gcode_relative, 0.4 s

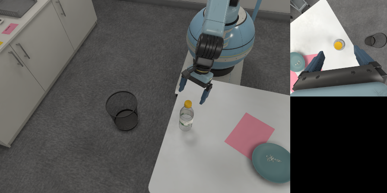R 962 -50 1013, 31 -12 -94, -37 -93 0, 94. Camera 1524 8 1797, -52 -25 -82, -33 94 -8

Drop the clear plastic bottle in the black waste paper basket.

G91 G1 X3.5 Y-0.6 Z-5.8 A-0.3 B0.4 C0.0 S55.0
